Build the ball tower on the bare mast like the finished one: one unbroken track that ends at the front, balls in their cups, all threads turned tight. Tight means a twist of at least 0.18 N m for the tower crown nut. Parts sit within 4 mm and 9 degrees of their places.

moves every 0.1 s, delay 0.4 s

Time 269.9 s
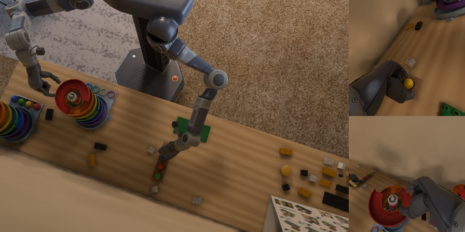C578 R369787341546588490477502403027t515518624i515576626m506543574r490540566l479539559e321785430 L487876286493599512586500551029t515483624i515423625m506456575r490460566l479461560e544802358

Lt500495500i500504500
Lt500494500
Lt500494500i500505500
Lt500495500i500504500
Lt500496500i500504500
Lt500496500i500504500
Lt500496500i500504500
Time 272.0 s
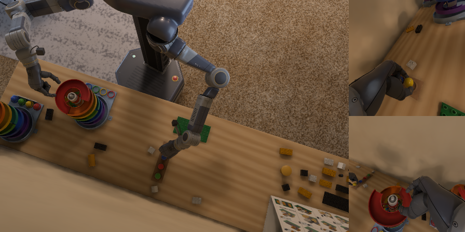C578 R369787341546588491477502403027t515518624i515576626m506543574r490540566l479539559e321785430 L487871287493599512586500550013t515472624i515432625m507456569r490460561l479461555e546799360

L474486547497512499500e506491510
L472488545497512499500m500499498r499499499e504492505
L469490544497513500500e501494498
L467491543497513500500r499499499l500499500e498495491
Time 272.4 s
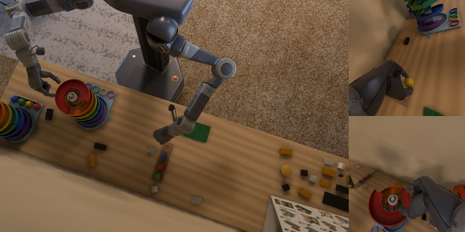C578 R369787341546588491477502403027t515518624i515576626m506543574r490540566l479539559e321785430 L479860306497600508594500535013t515472624i515432625m507456565r491459558l479461553e552792368

L465493541497512500500
L463494540497512500500
L461495538496512500500
L460497537496512500500
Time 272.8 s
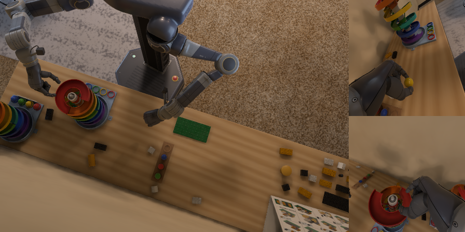C578 R369787341546588491477502403027t515518624i515576626m506543574r490540566l479539559e321785430 L467854326500600503599500517013t515472624i515432625m507455563r490458557l479460551e554788371

L458498535497512501500
L457499533497513501500
L456501531496513501500
L454503528496513501500
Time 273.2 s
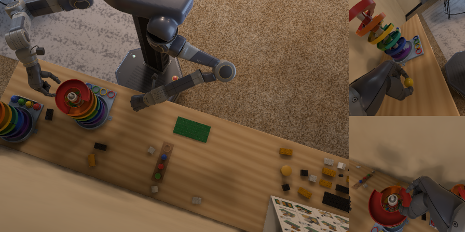C578 R369787341546588490477502403027t515518624i515576626m506543574r490540566l479539559e321785430 L451852343500600497600500498013t515472624i515432625m507455563r490458556l478459551e550789361

L452506523496513501500
L451509518496512502500
L452512512496512502500e443512479
L455513506497512502500
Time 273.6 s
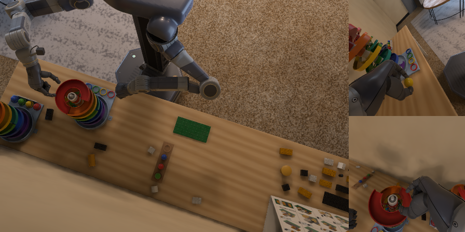C578 R369787341546588490477502403027t515518624i515576626m506543574r490540566l479539559e321785430 L431852358498600492598500478013t515472624i515432625m507455563r490458556l478459551e534800344

L465511503498509502500
L476507501498506502500
L487504500
L495501499
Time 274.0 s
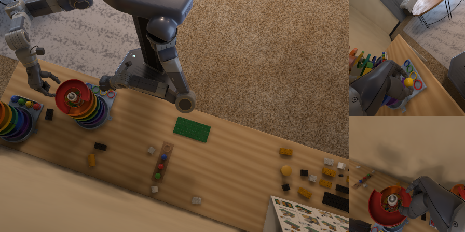C578 R369787341546588490477502403027t515518624i515576626m506543574r490540566l479539559e321785430 L410856365495599487592499460013t515472624i515432625m507455563r490458556l478459551e508809332

L499500499500501501500
hold
hold
hold
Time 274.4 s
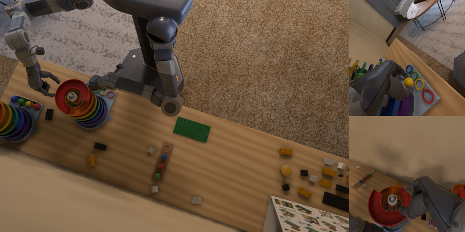C578 R369787341546588490477502403027t515518624i515576626m506543574r490540566l479539559e321785430 L397859366492599485587500451013t515472624i515432625m507455563r490458556l478459551e495810330

hold
hold
L502500501
hold
hold
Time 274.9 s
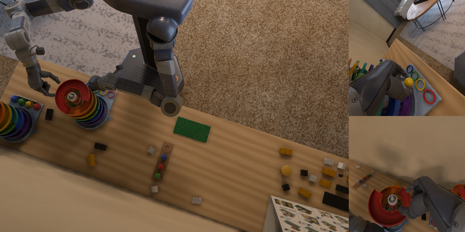C578 R369787341546588490477502403027t515518624i515576626m506543574r490540566l479539559e321785430 L397860365491599485587500451013t515472624i515432625m507455563r490458556l478459551e495810330

hold
L501513501
L502526502
L502526502
L501521501
L501516500
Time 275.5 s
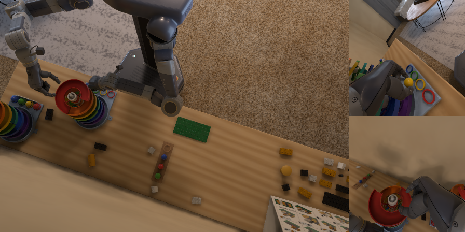C578 R369787341546588490477502403027t515518624i515576626m506543574r490540566l479539559e321785430 L397860366491599485587500451013t515472624i515432625m507455563r490458556l478459551e495810330

L501511500
L501505501
hold
hold
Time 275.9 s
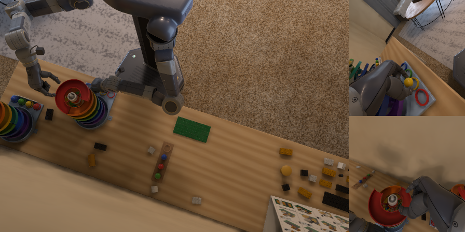C578 R369787341546588490477502403027t515518624i515576626m506543574r490540566l479539559e321785430 L398870366491599485587500451013t515472624i515432625m507455563r490458556l478459551e496815333

Lt501492498i501509498r500499499
Lt500497499i500503499r500499500
Lt500501500i500499500r500501500
Lt500502500i500498500r500501500
Lt500504500i500497500
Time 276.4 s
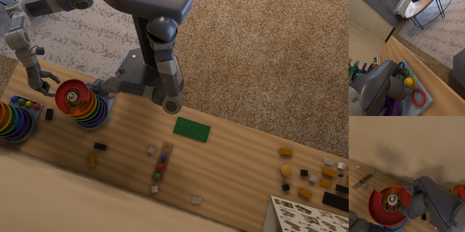C578 R369787341546588490477502403027t515518624i515576626m506543574r490540566l479539559e321785430 L398874366491599485587500451013t515472624i515432625m507455563r490458556l478459551e497816334

Lt500505500i500496500
Lt500505500
Lt500505500i500499500
Lm500500501r500500501l500500501
Lm500501505r500500503
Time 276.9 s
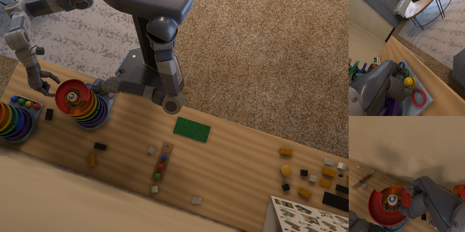C578 R369787341546588490477502403027t515518624i515576626m506543574r490540566l479539559e321785430 L398873366491599485587500451016t514474624i514429625m507455563r490458556l478459551e497816334

Lt501501501m500500506r500501504l501502505
Lm500500506r500501507l500501503
Lm500500506
L501498501m500500502r500500504l500500502
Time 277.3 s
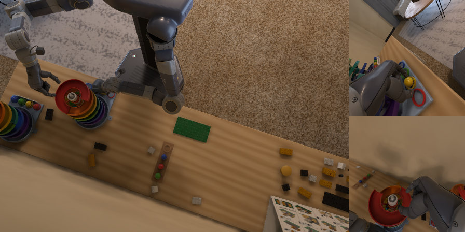C578 R369787341546588490477502403027t515518624i515576626m506543574r490540566l479539559e321785430 L398874366491599485587500451023t514479624i514427625m507455563r490459557l478459552e497816334

L501489501m500500502r500500502
L502479502500499500500m500500502r500500502
L511473504500498500500l501500502e507490494
L522472502501496499500
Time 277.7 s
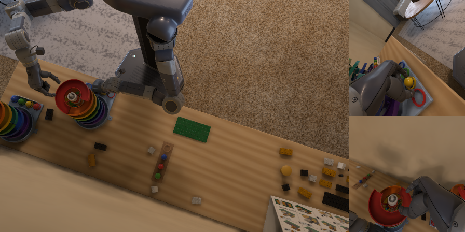C578 R369787341546588490477502403027t515518624i515576626m506543574r490540566l479539559e321785430 L398873366491599485587500451023t515480625i514427625m507456571r490460564l478460555e497816334

L533482489502492499500m500501501
L540493475503490499500l500500501
L543499469503489498500
L543500468503489498500
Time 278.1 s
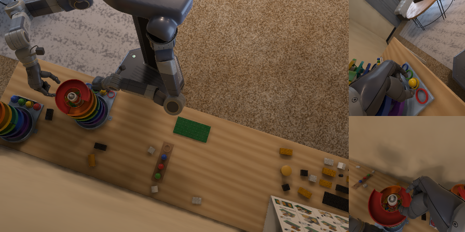C578 R369787341546588490477502403027t515518624i515576626m506543574r490540566l479539559e321785430 L401864367492599485588500453023t515480625i514427625m507456573r490460566l478460558e498813332

L542500467504489499500
L541500466504489499500
L540501464503488499500
L538501462503488499500
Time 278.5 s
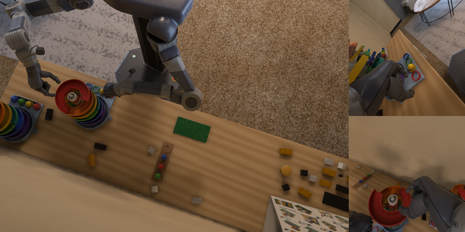C578 R369787341546588490477502403027t515518624i515576626m506543574r490540566l479539559e321785430 L419861356496599488594500467023t515480625i514427625m507457574r490460566l478460559e518808336

L536500460503488499500e521482516
L534500459503489499500
L532500457504489499500
L530499456504488500500
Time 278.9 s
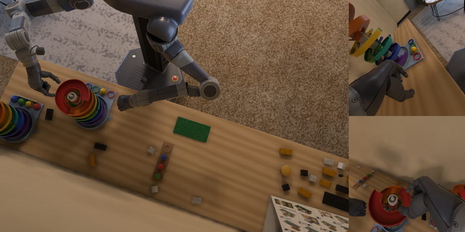C578 R369787341546588490477502403027t515518624i515576626m506543574r490540566l479539559e321785430 L437861340498600493599501485023t515480625i514427625m507457574r490460566l478460559e537798346

L529499455503488500500
L527500454503489500500e499500498
L525500453503489500500e496499493
L524500453503489500500e492503490
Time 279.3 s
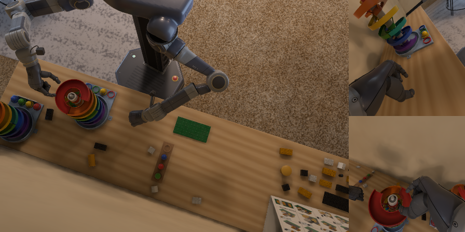C578 R369787341546588490477502403027t515518624i515576626m506543574r490540566l479539559e321785430 L451861321500600499600500502023t515480625i514427625m507457574r490460566l478460559e545793353

L524500453503489500500e490503488
L523499453503488501500e488501484
L523499452502488501500e486501482
L523500452502489501500e483501481
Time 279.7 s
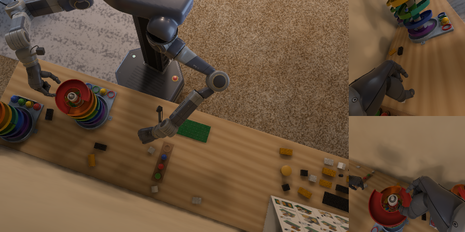C578 R369787341546588490477502403027t515518624i515576626m506543574r490540566l479539559e321785430 L463861300499600504598500520023t515480625i514427625m507457574r490460566l478460559e545793353

L523500454502489501500e481500479
L521499457502490501500
L517499467502492501500
L512499478501494500500
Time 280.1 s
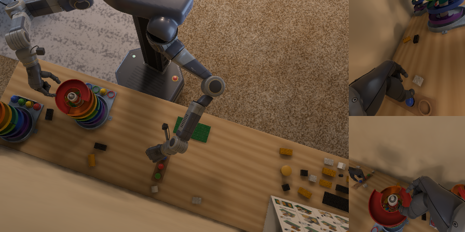C578 R369787341546588490477502403027t515518624i515576626m506543574r490540566l479539559e321785430 L473862279496600509593500537023t515480625i514427625m507457574r490460566l478460559e540794347

L507499488
L503499495500498500500
hold
hold
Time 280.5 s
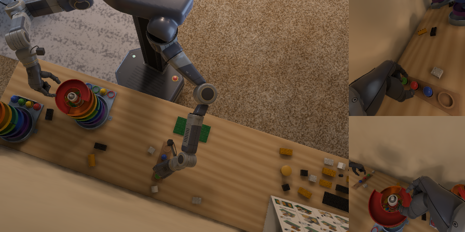C578 R369787341546588490477502403027t515518624i515576626m506543574r490540566l479539559e321785430 L481862263493599512588500548023t515480625i514427625m507457574r490460566l478460559e531795338

hold
hold
hold
hold
L499499501
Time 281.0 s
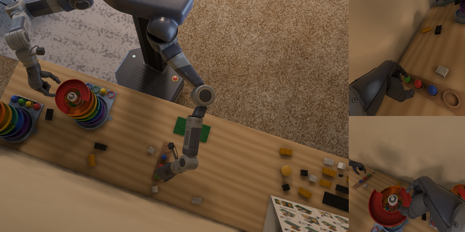C578 R369787341546588490477502403027t515518624i515576626m506543574r490540566l479539559e321785430 L483862259493599512586500551023t515480625i514427625m507457574r490460566l478460559e528794336

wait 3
L495511505t500504500i501496500
L490524509
L491527508i500497500
L495522504e492509499
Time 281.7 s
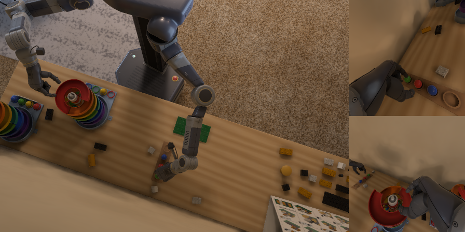C578 R369787341546588490477502403027t515518624i515576626m506543574r490540566l479539559e321785430 L482862259493599512586500551023t515480625i514427625m507457574r490460566l478460559e528794336

L498517502e493505498
L499513502
L500506502
hold
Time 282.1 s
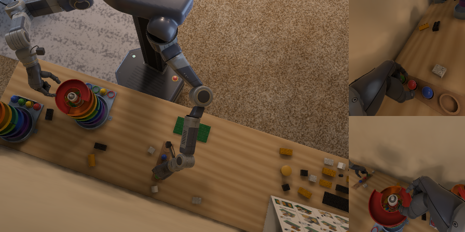C578 R369787341546588490477502403027t515518624i515576626m506543574r490540566l479539559e321785430 L479872261493599513586500551028t515483625i515423625m507457574r490460566l478460559e527799337

hold
L500499501
Lt500494500i500504500
Lt500493500i500505500
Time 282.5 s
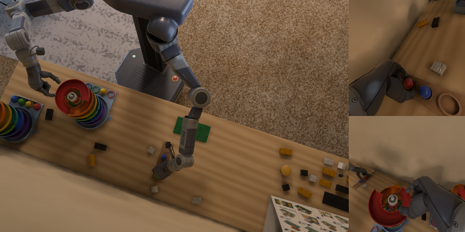C578 R369787341546588490477502403027t515518624i515576626m506543574r490540566l479539559e321785430 L479876262493599513586500551028t515483625i515423625m507457574r490460566l478460559e525801337

Li500505500
Lt500495500i500505500
Lt500495500i500505500
Lt500495500i500505500
Lt500495500i500505500
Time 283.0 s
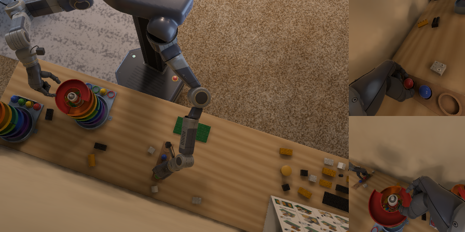C578 R369787341546588490477502403027t515518624i515576626m506543574r490540566l479539559e321785430 L479876262493599512586500551021t515478625i515427625m507457574r490460566l478460559e525802337

Lt500498499i500503499
Lt500494498i501507498m500500499r500500499
Lt501489497i502511497m500500497r500500497l501500497
L500498501t501488497i502511497
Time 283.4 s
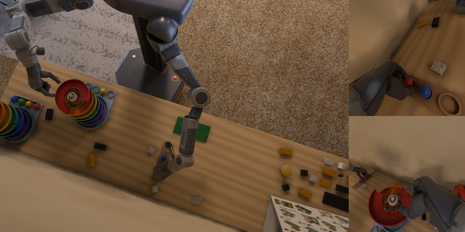C578 R369787341546588490477502403027t515518624i515576626m506543574r490540566l479539559e321785430 L479876262493599512586500551014t515474625i515431626m507457574r490460566l478460559e525802337

L500491501t501488497m500500497r500500497
L499483502m500500497r500500497l501500498
L494476509500501500500m500500497l500500498
L487473518501502500500m500500497r500500497l500500498
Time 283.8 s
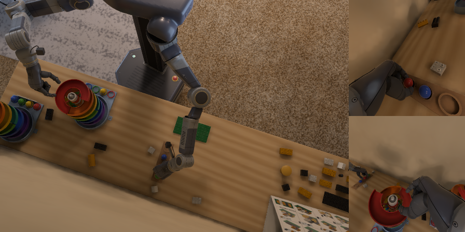C578 R369787341546588490477502403027t515518624i515576626m506543574r490540566l479539559e321785430 L479876262493599512586500551013t515473624i515433625m507457572r490460564l479460557e525801337

L480476529502502501500e518488510
L474482537503503502500m500500497r500499497l500499498e517490511
L472485540503503502500e514493510
L471488541503503502500m500500497r500499497l500499498e511495509
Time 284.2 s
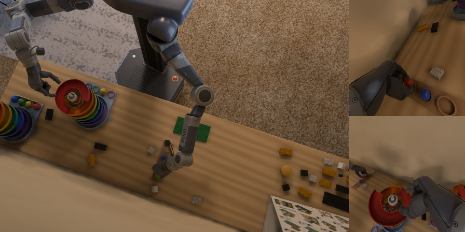C578 R369787341546588491477502403027t515518624i515576626m506543574r490540566l479539559e321785430 L478870263493599512586500551013t515473624i516433625m507457569r490460562l479460555e528799338

L471488541504503502500e508494506
L471489542504503502500e506494504
L471490542503503502500m500499499r500499499l500499499e504496503
L470492542503503502500e501496500
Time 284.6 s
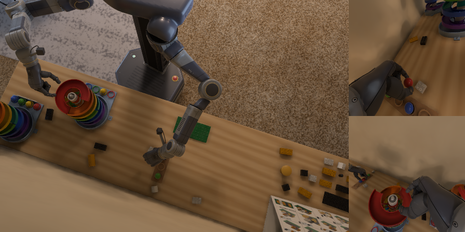C578 R369787341546588491477502403027t515518624i515576626m506543574r490540566l479539559e321785430 L466861280491598517588500547013t515473624i515433625m507457565r490459558l478459553e536794343

L470494541504503502500e499496497
L471495541504504501500m500499499r499499499e497497495
L471497542503504501500e495498493
L470499542503503502500e493498491
